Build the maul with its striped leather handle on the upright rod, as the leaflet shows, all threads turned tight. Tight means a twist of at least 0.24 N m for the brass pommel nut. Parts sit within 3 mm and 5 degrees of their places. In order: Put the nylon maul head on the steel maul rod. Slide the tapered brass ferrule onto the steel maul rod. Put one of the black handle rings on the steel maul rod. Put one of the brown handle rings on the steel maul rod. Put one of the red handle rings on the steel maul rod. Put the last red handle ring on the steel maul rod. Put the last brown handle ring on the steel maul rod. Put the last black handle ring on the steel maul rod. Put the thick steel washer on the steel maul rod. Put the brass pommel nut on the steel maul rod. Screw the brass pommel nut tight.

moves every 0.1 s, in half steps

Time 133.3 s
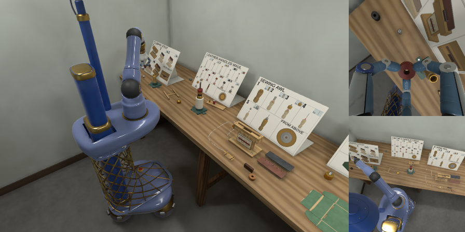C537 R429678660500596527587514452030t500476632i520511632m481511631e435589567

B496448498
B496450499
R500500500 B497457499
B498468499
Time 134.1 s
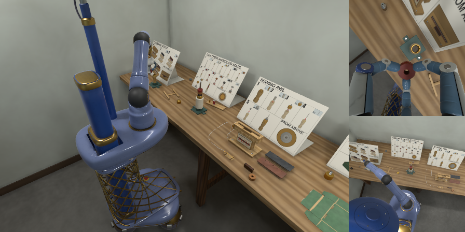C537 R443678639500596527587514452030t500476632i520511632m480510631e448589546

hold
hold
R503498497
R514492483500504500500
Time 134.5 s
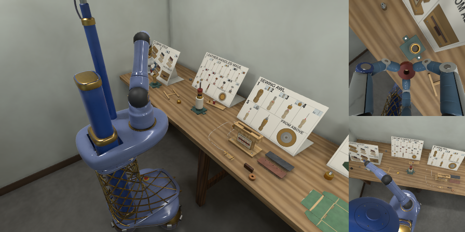C537 R443677639500596527587514452030t500476632i520511632m480510631e448589546

R531486466501508501500
R550478445503516503500
R565472429503524503500i495495496m505497496
R572468419503528503500
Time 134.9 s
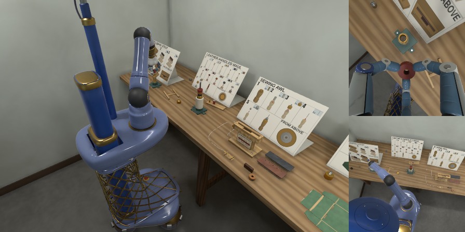C537 R453673628501596529581516443030t500476632i520511632m480510631e451580536

R576468418503532503500t500505498i494494496m506496496
R576468418503532503500t500506497i493494496m507496496
R576468418503532503500t500507497i492494496
R575468417503528503500
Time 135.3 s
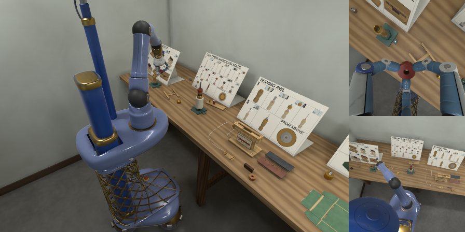C537 R469667611506595532565520427030t500476632i520510632m481510631e453569521

R576468418501524501500m507495496
R576468418497520503500
R578468419494518503500
R576466421493518501500
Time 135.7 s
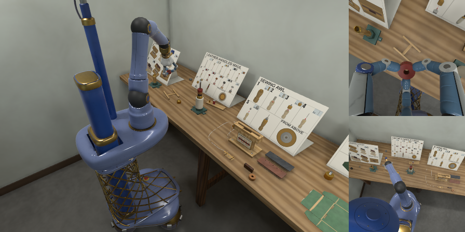C537 R485660594509595531553522418029t500476632i520510632m480510631e455563507

R576466421492520503500
R575468419492522503500
R578468419492524503500
R578468419490524504500
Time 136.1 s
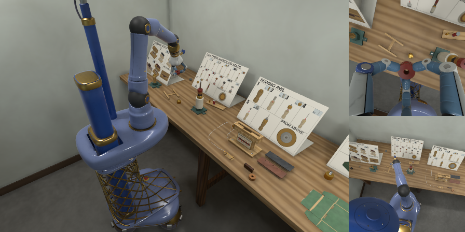C537 R500654577511596525539519410029t500476632i520510632m480510631e455560498

R578472419490522504500
R579478418492522503500
R581484417492522503500
R578492419492520503500
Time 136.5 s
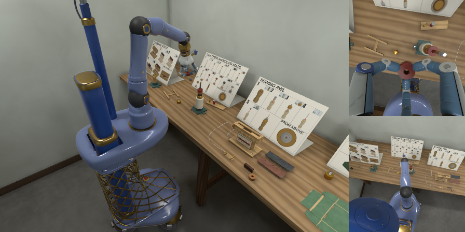C537 R517649559512598518524515404029t500476632i520510632m480510631e456560494

R571498426493516501500
R554500443496512501500
R537502460497508500500t500505497i494495496m506496496
R518502482t500504498i496496497m504497497
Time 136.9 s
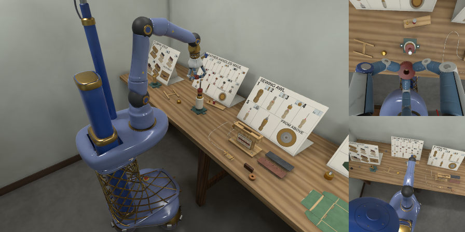C537 R528649547512598514514512402029t500476632i520510632m480510631e459560493

R506500494
Rt500505498
hold
R503500503
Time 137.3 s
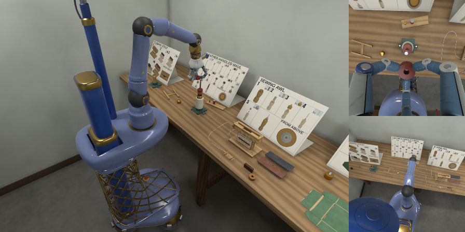C537 R529649546512598514514512402030t500476632i520510632m480510631e459560493

R516502513497500503500
R527504524497500506500
R530510527
R523512520500498503500
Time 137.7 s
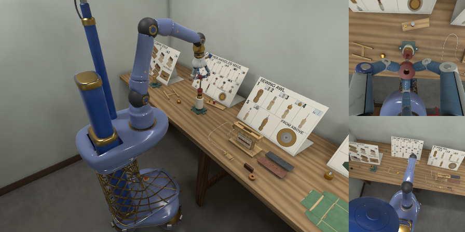C537 R534650550509599512514511402030t500476632i520510632m480510631e464562499

R513512510
R506516503500500500500
R500518500
R499524499
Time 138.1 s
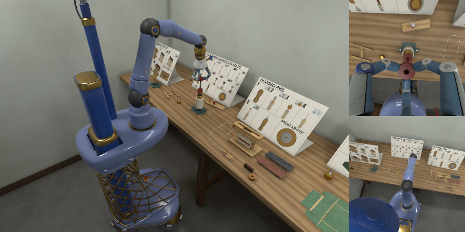C537 R535654551509599512514511402030t500476632i520510632m480510631e466563502

R499538499
R500552500
R500560500
R500556500t500505497i495496497
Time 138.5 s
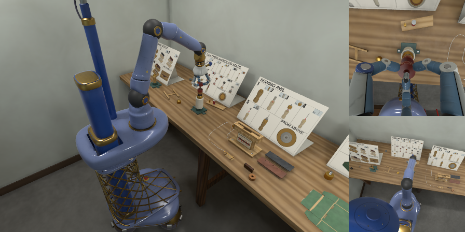C537 R535665551509599512514510402030t500476632i520510632m481510631e469565504

R499544499i495496498m503497498
R500530500t500506497i494495497m504496497
Rt500505498i495496498m503497498
R500504500
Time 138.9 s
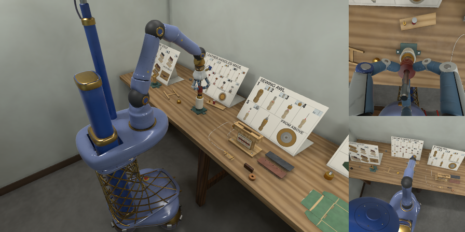C537 R535671551509599512514511402030t500476632i520510632m480509631e471566507

hold
hold
Rt500504498i496496498m503498498
R500500500t500501499i499499499m501499499
Rt500499500i501500500m499500500
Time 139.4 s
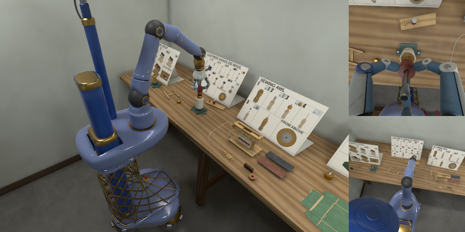C537 R535671551509599512514511402031t500475632i521511633m480510631e471566507

R500498500t500499500i501501500m499501500
Rt500498500i502501500m498501500
Rt500498500i502501500m497502500
Rt500496500i503502500m496502500
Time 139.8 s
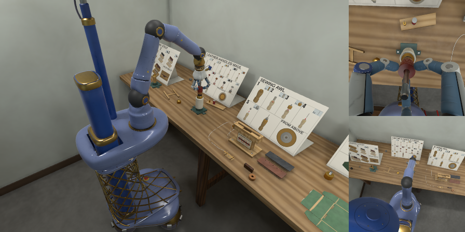C537 R535670551509599512514511402036t500473632i523512633m478511631e471566507

Rt500497500i503502500m497503501
Ri502502500
Rm499502501
R501500499t500500501
Ri500501500
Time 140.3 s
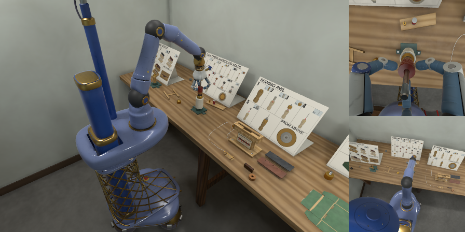C537 R535670551509599512514511402042t500470632i525514633m475514632e471566507

R500500497
Rm499501500
hold
hold
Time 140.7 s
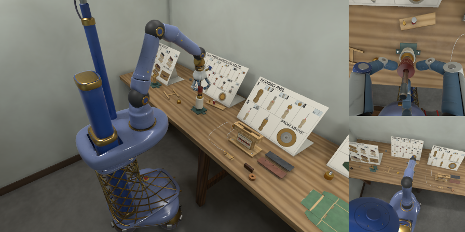C537 R535670551509599512514511402042t500471633i525515633m475514632e471566506

R494480497t500501500m501500500
R486460489
R466452472
R446456455
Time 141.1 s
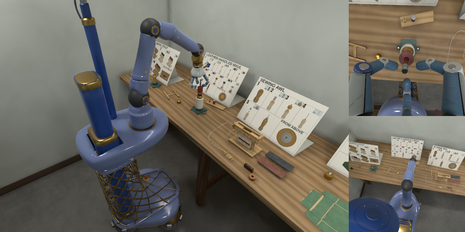C537 R530663547509599512514511402041t500472633i525515633m475514632e466563502

R432460438499500501500
R432466424
R459480408499508499500
R493494397497516497500
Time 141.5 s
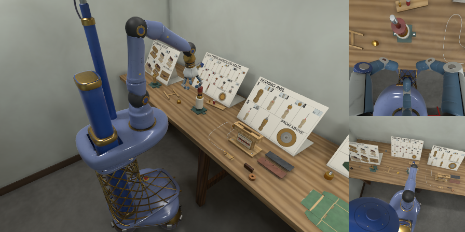C537 R520657530511599512511511401041t500472633i525515633m476514632e453558485

R527506394496522496500
R545514398497526494500
R552518400497530492500
R552518397496532490500
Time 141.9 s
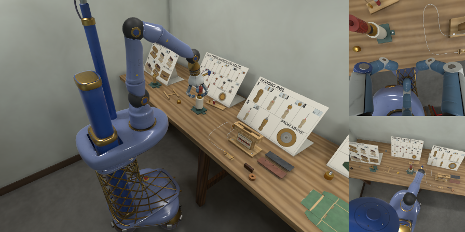C537 R529660508518598508492510401041t500472633i525515633m476514632e451558480

R555516397496532490500
R555518397496532490500
R557518398496530490500
R555518397496528490500
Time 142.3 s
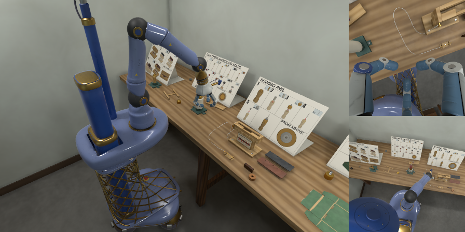C537 R540663487525597502472509405041t500472633i525515633m476514632e456558482

R555518397496528490500
R555518397497524492500
R557516398499522493500
R557518395499520496500
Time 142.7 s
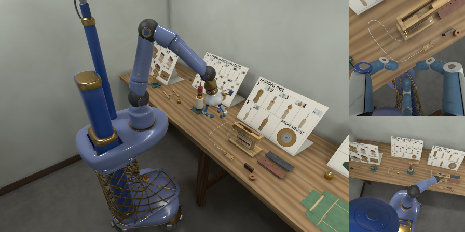C537 R551667466529596497456511411041t500472633i525515633m476514632e467561485

R555518397500522497500
R555518397501524499500
R555518397501528499500
R558518397500530500500
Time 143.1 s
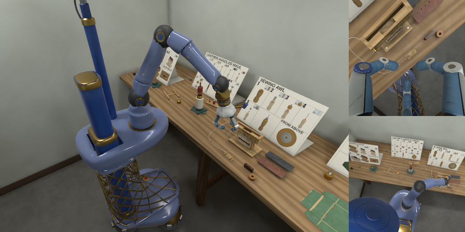C537 R563670445528596494441512420041t500472633i525515633m476514632e483567483

R557518398500530500500
R555520397501530499500
R555522397503530497500
R555526400501530499500
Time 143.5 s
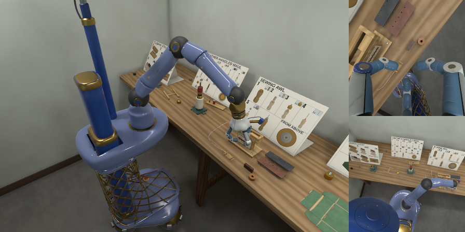C537 R574674423525596490425513435041t500472633i525515633m476514632e500577477

R552540405501528499500
R547556414501526499500
R538574428501518499500
R528588446
